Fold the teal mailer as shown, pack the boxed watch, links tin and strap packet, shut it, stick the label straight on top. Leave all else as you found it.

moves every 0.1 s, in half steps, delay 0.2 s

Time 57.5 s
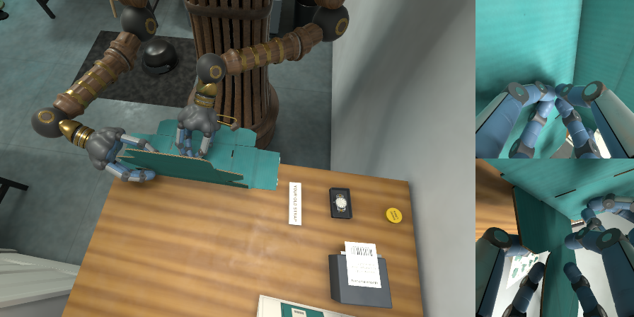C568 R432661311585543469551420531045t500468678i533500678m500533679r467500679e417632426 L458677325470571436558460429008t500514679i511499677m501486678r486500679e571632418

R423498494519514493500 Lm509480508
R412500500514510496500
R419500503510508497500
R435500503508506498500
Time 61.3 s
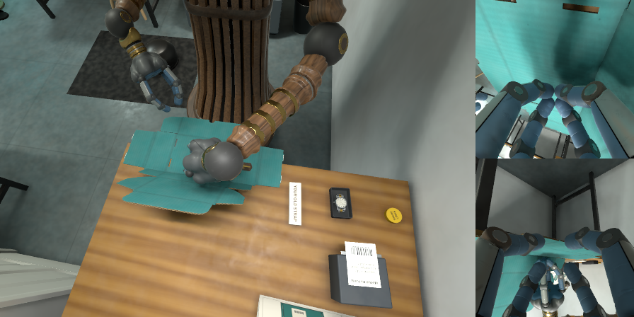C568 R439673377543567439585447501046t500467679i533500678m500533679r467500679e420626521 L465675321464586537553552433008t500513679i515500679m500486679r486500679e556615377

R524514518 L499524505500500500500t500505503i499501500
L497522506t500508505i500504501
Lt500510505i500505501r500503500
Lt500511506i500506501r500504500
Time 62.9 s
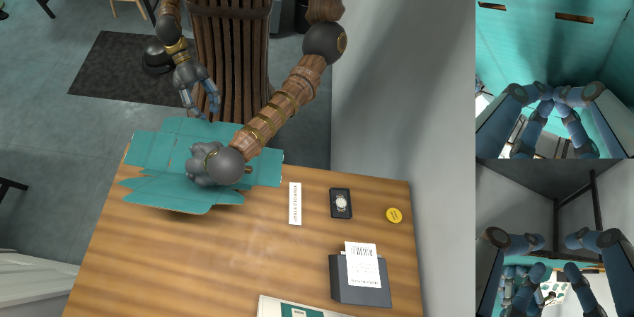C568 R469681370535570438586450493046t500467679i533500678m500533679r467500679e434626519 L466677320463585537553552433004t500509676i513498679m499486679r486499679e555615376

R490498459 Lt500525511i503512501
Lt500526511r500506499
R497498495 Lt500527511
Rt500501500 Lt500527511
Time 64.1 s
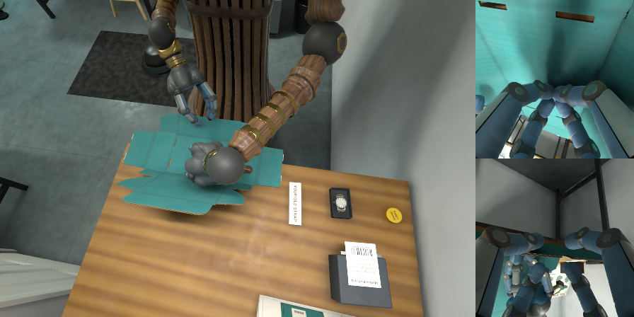C568 R467672360538566435584447495048t500465679i533500678m500533679r467500679e432631510 L466677320463585537553552433004t500510676i513500679m500486679r485500679e555615376

R487466457483500491500t500504499
R485478451484500493500t500505498
R486490448485500495500 Lt500530512
R488504447488500495500
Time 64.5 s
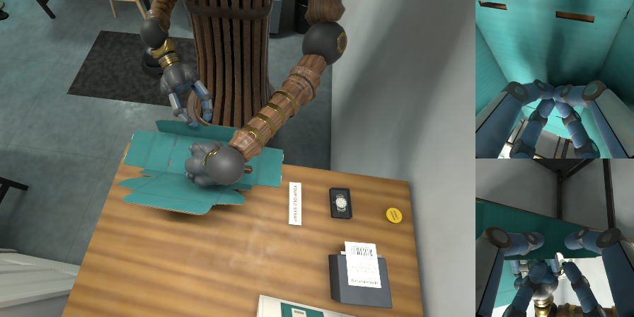C568 R465664352542556429581441500046t500466679i533500678m500532679r467500679e431632507 L466677320463585537553552433005t500510676i513500678m500486679r486500679e555615376

R489516449 Lt500531513
R491518461497500499500t500498501 Li504511502
R496510481t500496502
Rt500495502 Lt500532512
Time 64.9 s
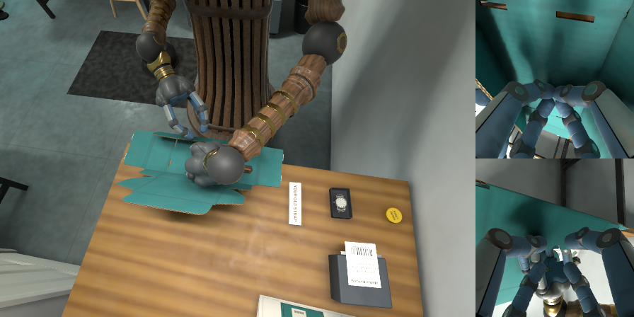C568 R463665341543550425579439504041t500472677i533500678m500532679r467500679e429635499 L466677320463585537553552433004t500510677i513501678m500486679r485500679e555615376

Rt500494502
Rt500494502
Rt500493502 Lt500532512i505510502
Rt500493503 Lt500533512
Rt500492503
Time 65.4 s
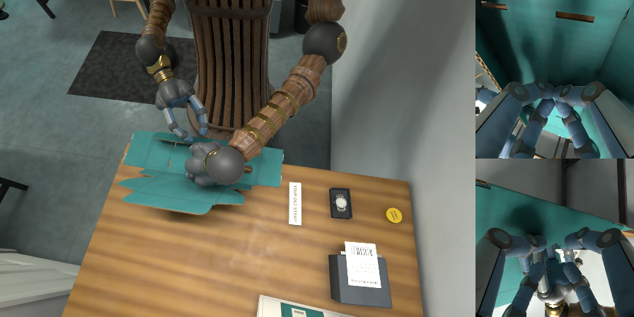C568 R463665340543550425579439504042t500471677i533500678m500532679r467500679e428636497 L466677320463585537553552433004t500510677i513501679m500486679r485500680e555615376

Li505509502
Rt500492503
Rt500491504
hold
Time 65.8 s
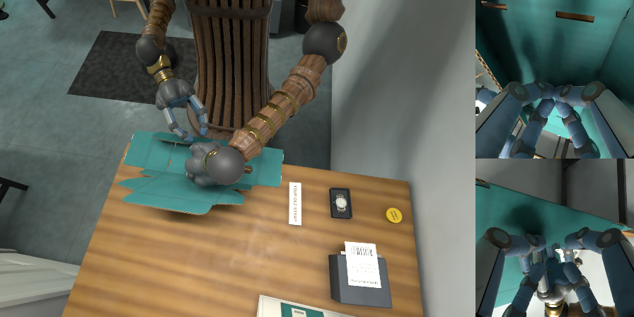C568 R463665340543550425579439505043t500470678i533500678m500532679r467500679e428636497 L466677320463585537553552433005t500510677i513501679m500486679r485500680e555615376

Rt500491504 Lt500534512
Rt500491503
R500496521t500491503 Li505508502
R505486548504500502500
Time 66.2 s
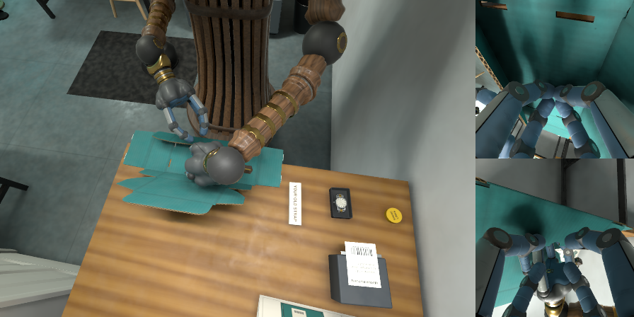C568 R463665340543550425579439505044t500469679i533500678m500532679r467500679e428636497 L466677320463585537553552433005t500510677i513501679m500486679r485500680e555615376

R509490576510500506500t500494502e518478563 Lt500534512
R507496591514500508500t500497501e522472570
R479498588513500506500t500499500
R449496580509500504500t500505498 Lt500534512i505507503
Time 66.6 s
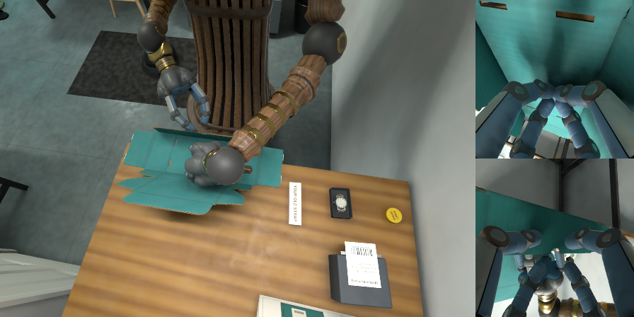C568 R464663352542555427581441502052t500460681i533500678m500532679r467500679e430633505 L466677320463585537553552433005t500511677i513501678m500486679r485500680e555615376

R428490572505500501500t500507498
R421486562505500497500t500506498
R417482555506500494500e492480537 Li506506503
R414476547504500491500e494484529 Li506505503
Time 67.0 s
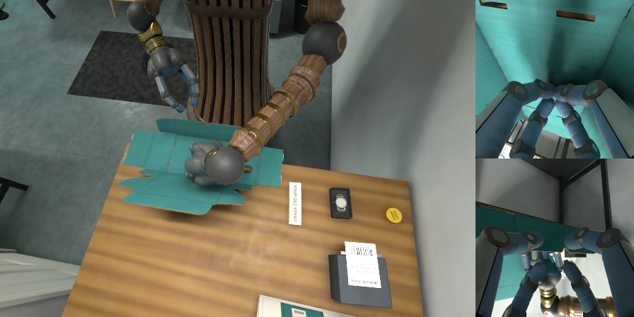C568 R452661369540560430582443498047t500465680i533500678m500532679r467500679e431626520 L466677320463585537553552433006t500511677i513502678m500486679r486500679e555615376

R412474544505500488500e491488521
R412474544505500488500e490490515 Li506504503
R421476539503500489500
R433482532502502492500 Lt500533513
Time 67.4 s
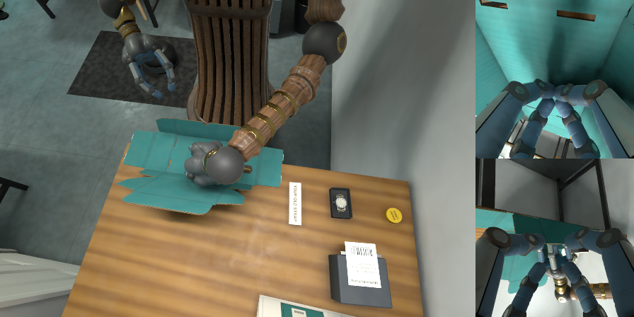C568 R434655379544559432578437496046t500467679i533500678m500532679r467500679e429623527 L466677320463585537553552433006t500512677i513502678m500486679r486500679e555615376

R458490520 Li506503504
R484496509502500499500
hold
Li507503503
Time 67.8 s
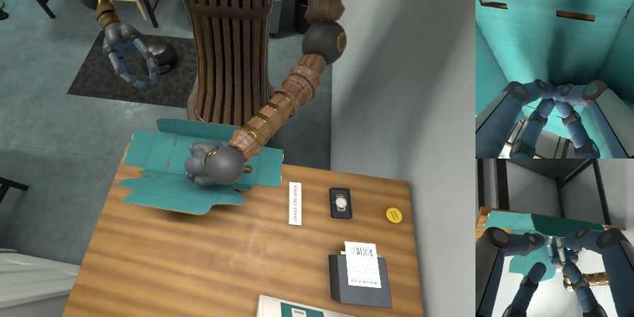C568 R422652385547557432574433495046t500467679i533500678m500532679r467500679e427621528 L466677320464585537553552433005t500511677i513501679m500486679r486500679e555615376

hold
R501500497 Li507502503
R501502495501500497500
R504502491500502496500
R504502486500504496500e511508487
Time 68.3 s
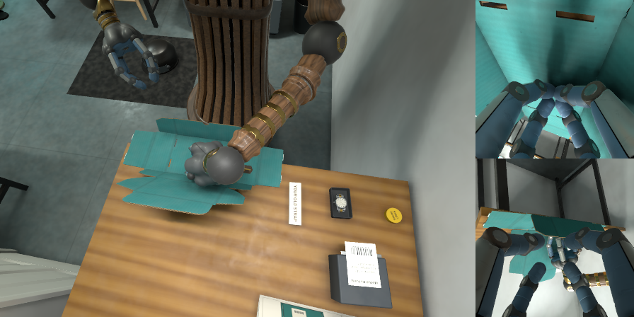C568 R422652385547557433574433495046t500467679i533500678m500532679r467500679e427622528 L466677320464585537553552433005t500511677i513501679m500486679r486500679e555615376

R504502479500504493500e516512479
R506502474499506491500e513514474 Li507502503
R509502467498506489500e512516470
R508502463500506488500e514520464 Li507502504
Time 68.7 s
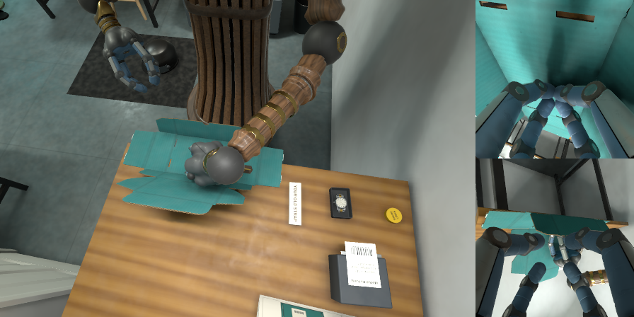C568 R423652381548555431571429493046t500467679i533500678m500532679r467500679e429623525 L466677320464585537553552433005t500511677i513501679m500486679r486500679e555615376

R507500457500508488500e513520458 Li507502504
R506498450501508486500e513520455
R506498446500508484500e512522449
R505496441500508484500e510522446
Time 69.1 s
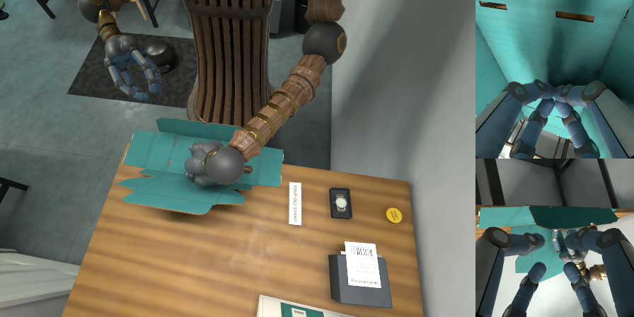C568 R425652371549550429562422489046t500467679i533500678m500532679r467500679e432629515 L466677320464585537553552433005t500510677i514500679m500486679r486500679e555615376

R502494436500508484500e508524442 Li507501503
R500492433500508484500e505522437 Lt500535512
R498490429499508482500e503522433
R497488428499508482500e499520431
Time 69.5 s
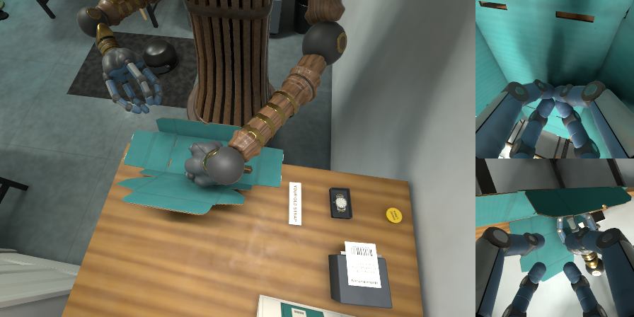C568 R426651358551544426552416486046t500467679i533500678m500532679r467500679e434632505 L466677320464585537553552433005t500510677i514500679m500486679r486500679e555615376

R498486429500504484500e496518429 Li507502504
R505482437501498486500e491516429
R516480447501490490500e488512431
R521478456500486493500e485510435
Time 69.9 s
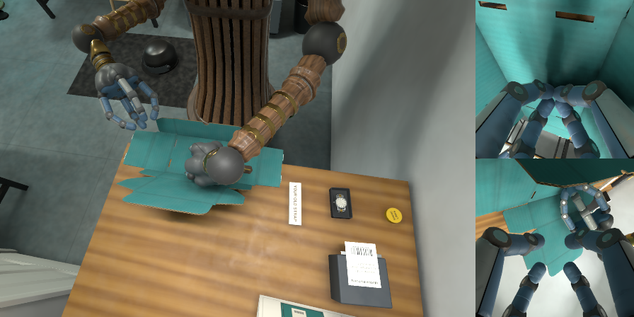C568 R426648342554537424540410484046t500467679i533500678m500532679r467500679e434637490 L466677320464585537553552433005t500510676i514500679m500486679r486500679e555615376

R516476460499484494500e480508438
R512480465500484496500e474508439
R507482468502484496500e468506440 Lt500536513
R501484474502482496500e462502443
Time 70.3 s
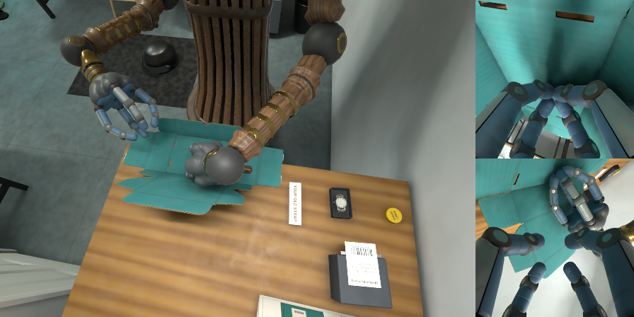C568 R430643333563534430536408488046t500467679i533500678m500532679r467500679e430639475 L466677320464585537553552433005t500511676i514500679m500486679r486500679e555615376

R494486478503482498500e457500446
R490490483505482501500
R487496489506482503500 Li507503504
R484500496506484503500
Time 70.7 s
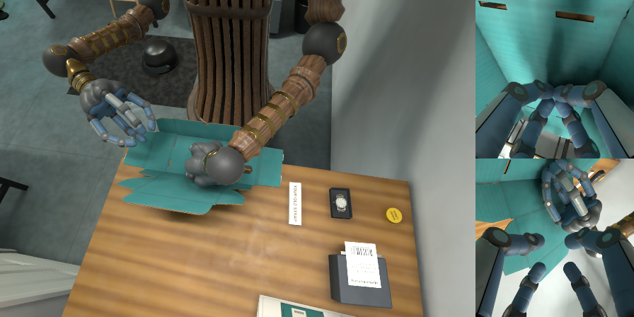C568 R430640328572534440536407491046t500467679i533500678m500532679r467500679e422640463 L466677320464585537553552433005t500511676i514500679m500486679r486500679e555615376

R477504500507484505500e448494466
R472506504510484506500e439492471
R464512509513484506500e433490472
R460518514513484506500e434488478
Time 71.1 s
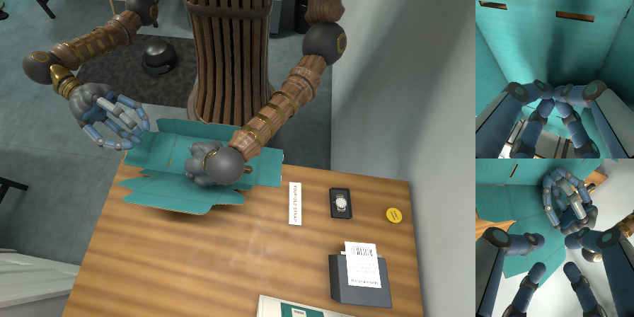C568 R427640327578539451540409490046t500467679i533500678m500532679r467500679e413639455 L466677320464585537553552433005t500511676i514500679m500486679r486500679e555615376

R463518519513486506500e443488485
R462518522513488506500e446486490
R463518524513488506500e447486492
R462518527513490506500e449488495
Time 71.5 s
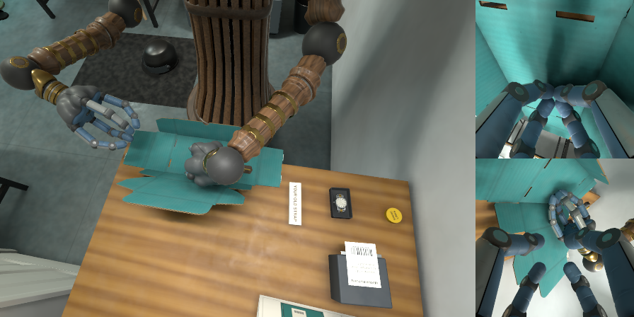C568 R418644331581547464545412486046t500467679i533500678m500532679r467500679e400637450 L466677320464585537553552433005t500511676i514500679m500486679r486500679e555615376

R462520527515492505500e452488498
R464518526514492504500e456486500
R467518526512492505500e459486501
R469516527510494506500e464488502
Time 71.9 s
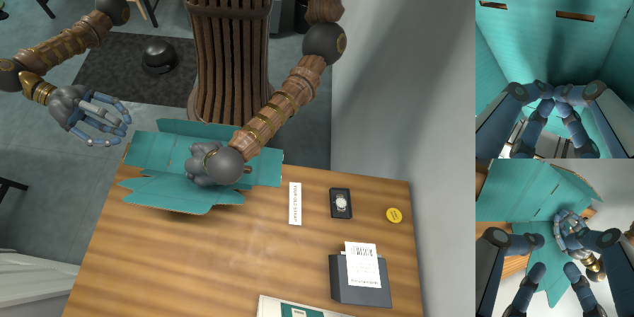C568 R410649337581553474550415481046t500467679i533500678m500532679r467500679e390634450 L466677320464585537553552433005t500511676i514500679m500486679r486500679e555615376

R473514525509494504500e470490504
R477512520508496502500e471490503
R482510517508496502500e476492502 Lt500535514i508503504
R485508513506496503500e482494501
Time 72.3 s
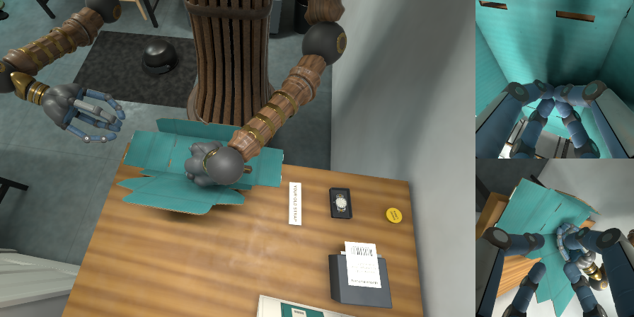C568 R403652343580557482553418477046t500467679i533500678m500532679r467500679e383632451 L466677320464585537553552433005t500511676i514500679m500486679r486500679e555615376

R490506510504498502500e488496500 Lt500535513
Li507503503
R499500503
hold
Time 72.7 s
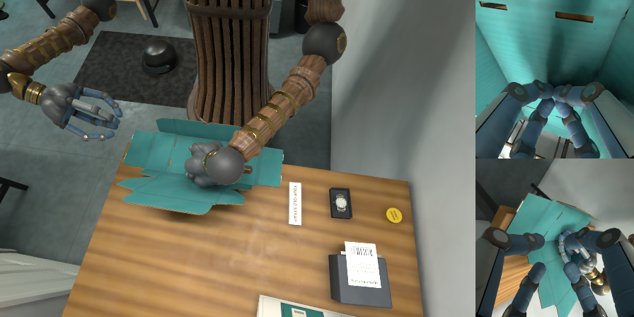C568 R400654346580559485554420475046t500467679i533500678m500532679r467500679e379631452 L466677320464585537553552433004t500510677i514499679m500486679r486499679e555615376

Li507504503
hold
Rt500496500i507500499m500494500r494500499 Li506504503
Ri510500502r491500501
Ri514500504m500494500r486500504 Lt500537512
Ri514500504m500494500r486500504
Ri515500503m500494500r485500503
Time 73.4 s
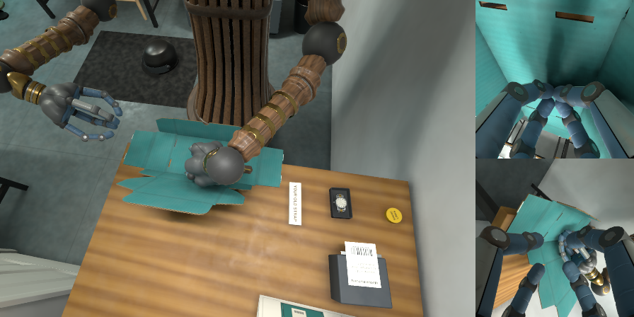C568 R400654346580559485554420475045t500464679i538500678m500529679r463500678e379631452 L466677320464585537553552433004t500510677i514499679m500486679r486499679e555615376

Ri515500502m500494500r485500502
Ri515500502m500494500r485500502
Ri515500501m500494500r485500501 Li505505502
Ri515500501m500494500r485500501
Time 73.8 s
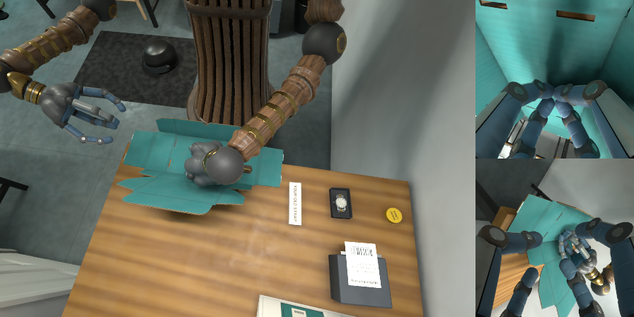C568 R400654346580559485554420475040t500463679i555500683m500522679r446500683e379631452 L466677320464585537553552433005t500511676i514499679m500486679r486500679e555615376

Ri515500500r485500500
Ri515500499r485500499
Ri515500499r485500499 Lt500536513
Ri515500498r485500498
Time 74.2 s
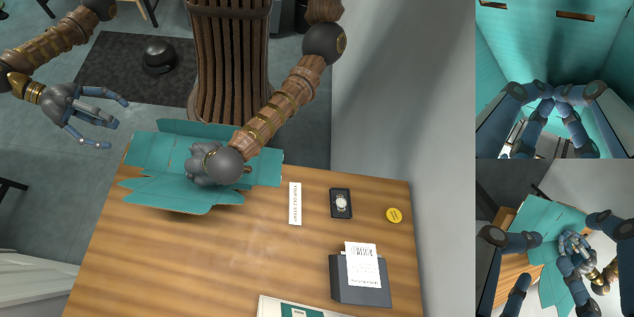C568 R400654346580559485554420475033t500463679i575500684m500516679r426500684e379631452 L466677320464585537553552433005t500511676i514499679m500486679r486500679e555615376

R503500498i515500497r485500497
R508506491i515500497r485500497 Li504506502
R515512482i515500496r485500496
R516514477502500499500i515500496r485500496
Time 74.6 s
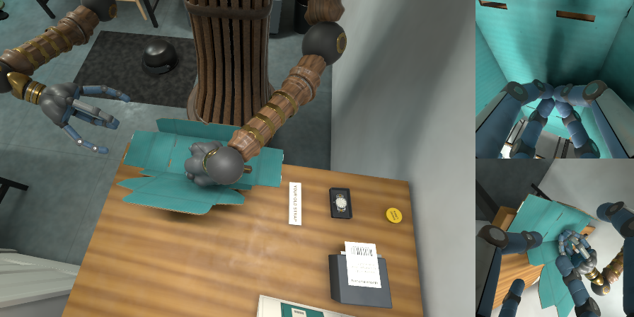C568 R400654346580559485554420475032t500463679i591500683m500515679r410500683e379631452 L466677320464585537553552433005t500511676i514499679m500486679r486500679e555615376

R516514477i515500495r485500495
R515514478i515500494r485500494
R517514478i515500494r485500494 L500526507496500500500t500535514i503506502
R523516480i514500493r486500493 L500524507490500499500
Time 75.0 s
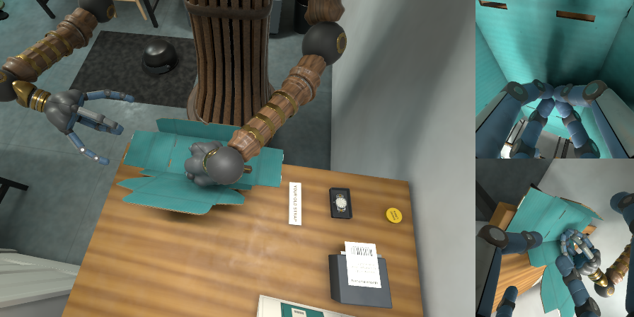C568 R403657341580558486554420474032t500463679i609500678m500515679r392500678e378630449 L466677320464585537553552433005t500511676i514499679m500486679r486500679e555615376

R528518481i514500492r486500492 L500524507482500497500
R532518484i513500492r486500492 L498526508478500494500t500535513i503507502
R537518483i512500492r486500491 L498526508478500494500
R543520487i510500493r489500493 L499526505476500495500t500535512i503507501
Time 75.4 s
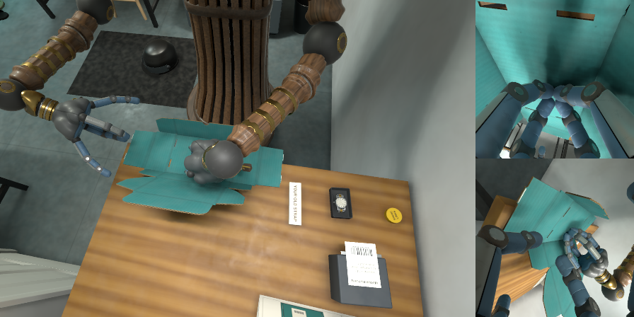C568 R407661337580558486554420474032t500463679i626500670m500515679r375500670e378630446 L466677320465588532553547430005t500510677i514499679m500486679r486500679e556617379

R549520488r494500495 L500528504476500495500
R551520489501500502500 L499528503478500494500
R552520490e512504497 L499528503478500494500
R552516490 L501526502477500497500t500534512
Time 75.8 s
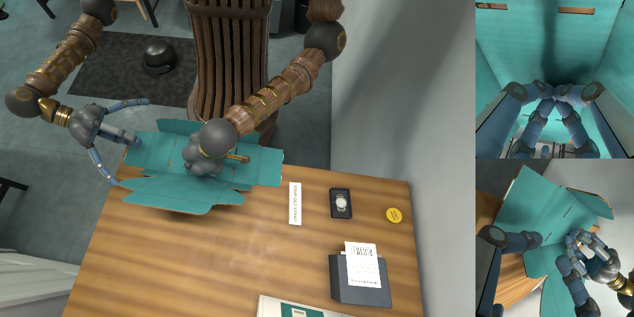C568 R416665334580558486554420474032t500463679i639500662m500515679r361500661e382631445 L465677321469593517555533423005t500511678i514499679m500486679r486500679e558620385

R552512490 L500526500477500497500i504507503e509518532
R555512491 L501526497476500495500
R556510488 L501526497478500494500t500533511
R554508489 L502526496478500494500t500532511
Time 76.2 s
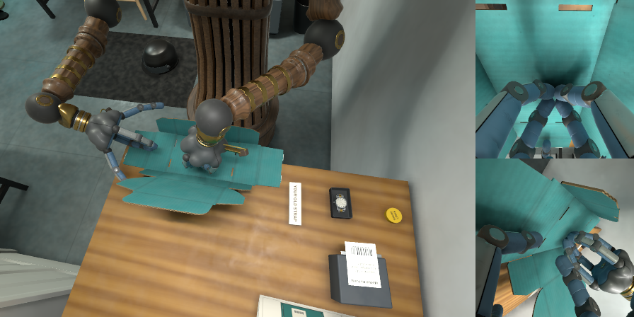C568 R428668332580559487554420474032t500463679i640500661m500515679r361500661e385632444 L465677322472596503555518419006t500512678i513500678m500486679r486500679e560624391

R550506490 L502526496479500496500
R531504494 L503524494487500498500t500529511i506505504
R511502498 L503524494495500499500t500528510i507504504
L503524494t500527510i507503504
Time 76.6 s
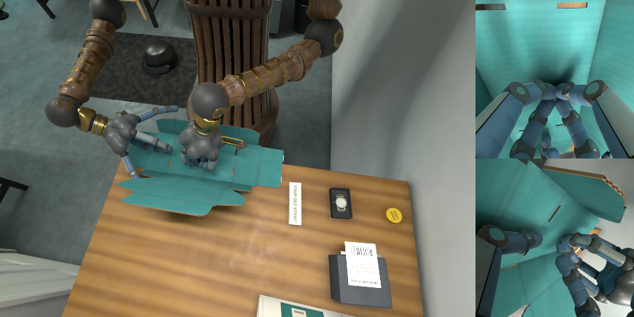C568 R439670329580559487555420474032t500463679i640500661m500515679r361500661e389633442 L465677322476596487556503417009t500515679i512502678m500486679r486500679e561627397

Lt500525509i508502504
Ri499500500r505500504 Lt500524509
Ri488500508r511500508 Lt500523508i509501504
Ri487500509r514500509 Lt500522508
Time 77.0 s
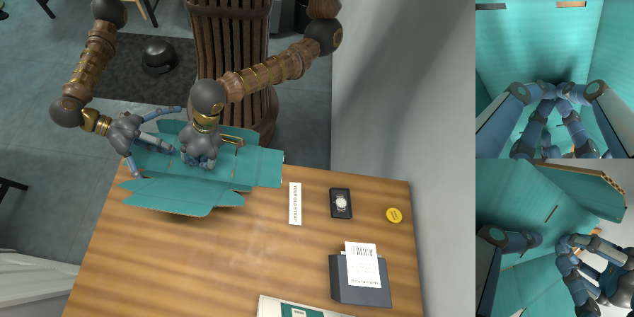C568 R440671329580559487554420474032t500463679i640500661m500515679r361500661e390633442 L465677322477596485555501417010t500516679i511502678m500486679r486500679e561627397

Ri486500508r514500508 Li510501504
Ri486500508r514500508 Lt500521509i510500505
Ri486500507r514499507 Lt500520508
Ri485500506r515499506 Lt500519508i511500505
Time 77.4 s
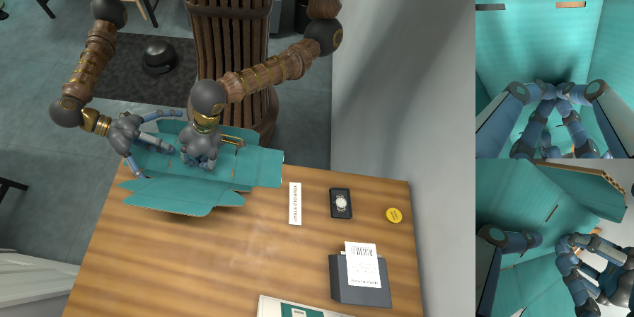C568 R440670329580559486555420474032t500463679i626500670m500515679r374500670e390633442 L465677322476596485555501417009t500515679i512502678m500486679r486500679e561627397

Ri485500506r515498506 Lt500519508i511500506m501500500
Ri485500505r515499505 Lt500518508i512500506
Ri485500505r515499505 Li512499506
Ri485500504r515500504 Lt500517508
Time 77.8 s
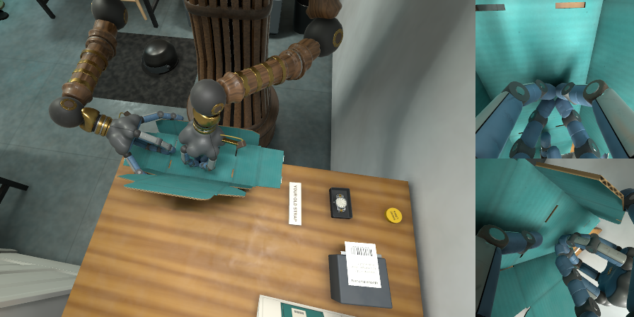C568 R440670329580559486555420474032t500463679i610500677m500515679r390499677e390633442 L465677322476596485555501417009t500515679i512501678m499486679r486500679e561627397

Ri485500503r515501503 L502524496i513499507
Rr515502503
Rr515503502 Lt500517508i514499507
R503502501497498502500r513503501 Lt500517507
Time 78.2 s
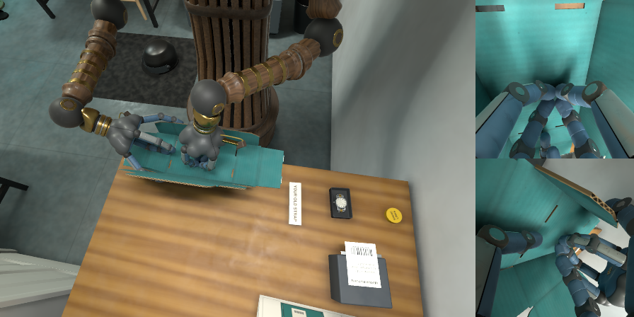C568 R440671329580559487555420474032t500463679i594500681m500515679r407499681e390633442 L465677322476596485555501417008t500513679i512500678m500486679r486500679e561627397

R504506502495496503500 Lt500516507i515499507m501500500
R505506501496496505500
R505506501496496505500i496500500 Lt500516506i516500507
R506506503494496506500t500497501i495500501
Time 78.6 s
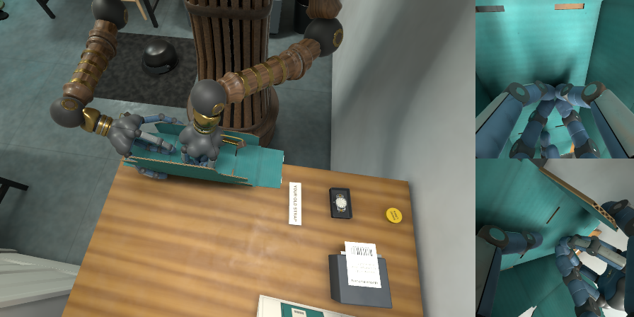C568 R440671329579560487556421477031t500464678i591500681m500515679r417502682e390633443 L465677322477596485555500417007t500513679i512500678m500486679r486500679e561627397

R506508503494494506500t500495502i494500501
R506508503496494505500t500492503i494500501 Li517499508m502500500
R507510500496496505500t500489504i494500501 Lt500514506
R508512502496496505500t500485504i496500500r505500500 Li518499508
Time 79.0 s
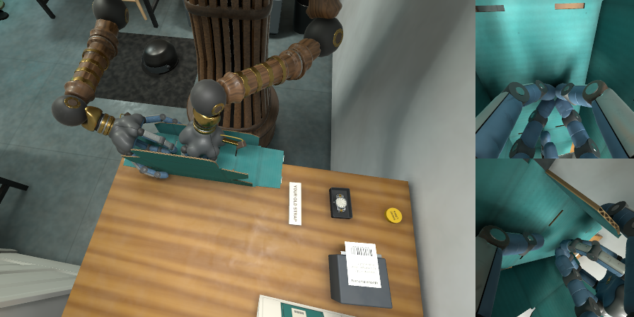C568 R441672330577563487560422482029t500466678i588501682m500515679r417502682e390633443 L465677322477596485555500417008t500514679i512500678m500486679r486500679e561627397

R508512502495494503500 Lt500513506
R508514502495494503500 Li519499508
R508516502497494502500 Li519499509
R508514502498496501500 Lt500512506i520499509
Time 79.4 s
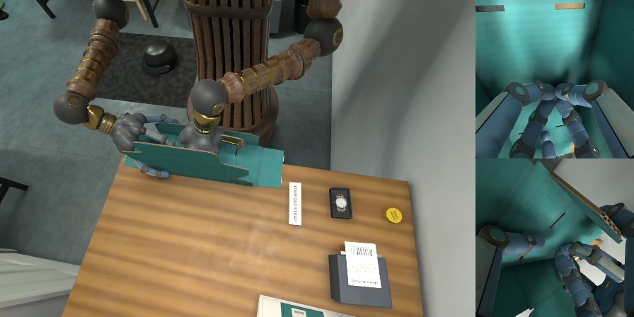C568 R441673330575565487564424486028t500467676i585501682m500515679r418501682e391633443 L465677322476596485555500417008t500514679i512500678m500486679r486500679e561627397

Rt500491505
R509512499t500486506
Rt500484507 Li521499509
Rt500479507 Lt500512505
Rt500476508i505498497r498497498 Lt500511505i522499509
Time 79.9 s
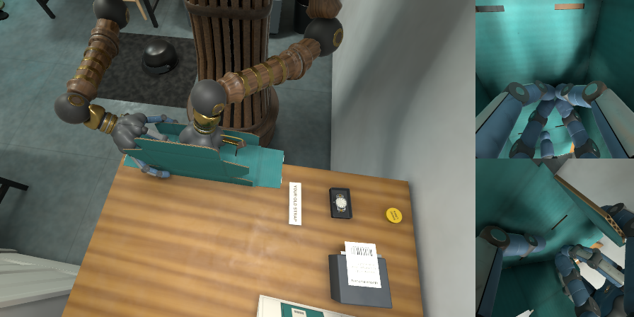C568 R441673331574566487565425488025t500470676i585501682m500515679r418502682e391633443 L465677322477596485555500417008t500514679i512500678m500486679r486500679e561627397

Rt500473508r495496497
Rt500472508i505498497r495496497 Li523499510
R507514500i500499498r496497497
Rt500472507i495501499r502500498 Lm503500500
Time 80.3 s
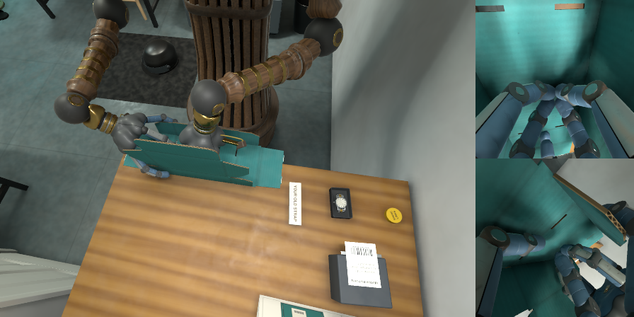C568 R441673331574567487565425488027t500468677i588499680m500515679r415499680e390633443 L465677322476596485556500417008t500514679i512500678m500486679r486500679e561627397

Ri493501500r504500499 Lt500510505i524498510
hold
Rt500495502i494501501 Li525499510
Rt500493503i491502501 Lm503501500
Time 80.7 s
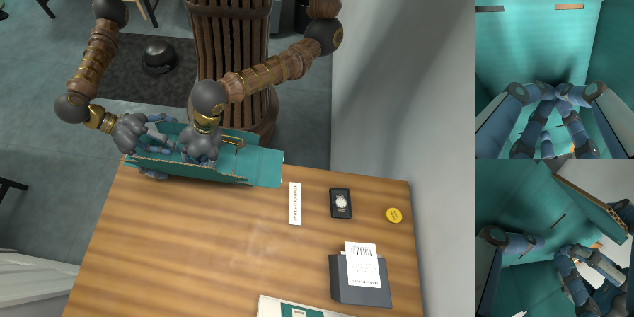C568 R442673331573567487566425488028t500467677i587499678m500515679r412497677e390633443 L465677322476596485555501417008t500514679i512500678m500486679r486500679e561627397

Rt500490504i488502502 Lt500510505i526499511
Rt500484506i487501501
Rt500478508i488500501 Li527499511
Rt500475508i490499500 Lm502501500
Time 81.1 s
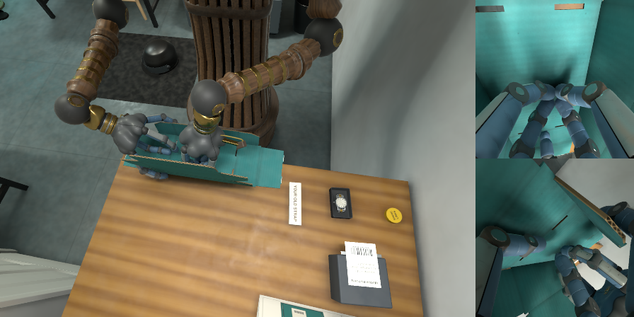C568 R441673331574567487565425488025t500470675i583501679m500515679r413498677e390633443 L465677321476596485556501417008t500514679i512500678m500486679r486500679e561627397

Rt500473508i494498500 L502518499t500513504i532499510m502496500r496500500
R507510500 L501502502t500520503i539499509m502489499r491500499
R507508500 L502484503t500525502i547499507m501483499r485500499
R507506500 L503470505t500523499i550499504m499483500r484500500
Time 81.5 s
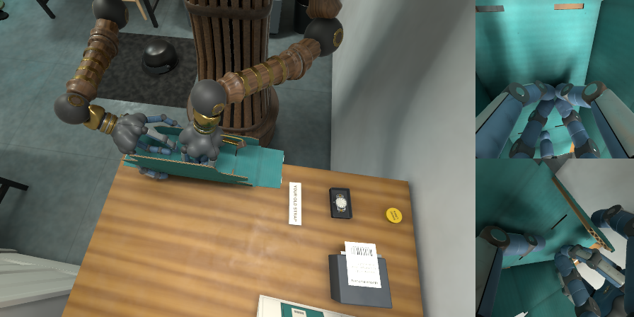C568 R441673331574566487565425488027t500469676i578500680m500515679r413497677e390633443 L465677321476596485556500417009t500515679i512500678m501486679r486500679e561627397

R503506498 L508460507504500502500t500505498i541500501m498489501
R495508496 L526450508514500504500t500495498i523500498
R488510491 L549442504522502510500i486501497
R481510488e477488488 L572444493524502518500t500495499i472501497
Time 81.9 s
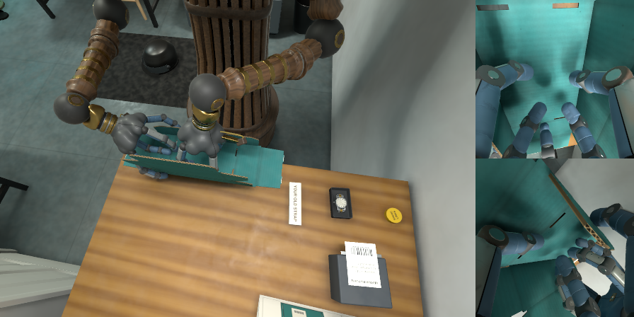C568 R442672330574567488565425488029t500466677i578498679m500515679r413496677e390634443 L466671322476596486556502417053t500542681i559499684m501469678r470500678e562626396

R479510487 L583454484524498525500i471501497
R479510487 L587468482522492526500i482500497
R481512490 L582480482522484522500
R485518495 L569492483521476513500
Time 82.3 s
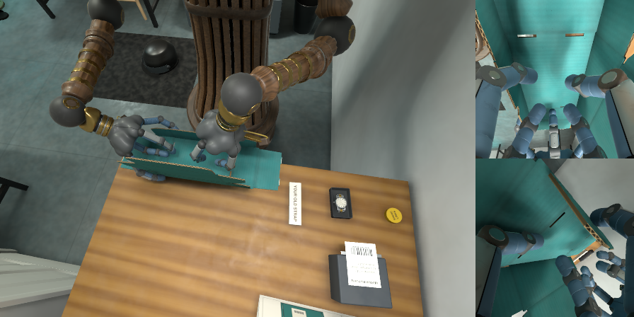C568 R439672328574566488565425488030t500466677i578498680m500515679r413496677e386631440 L482659321462592503554525420046t500533679i539500680m500468679r467500679e570625398

R490522499 L555500487520470507500
L547504489520468502500
L543508491521468500500
R495516499 L541508490520468498500
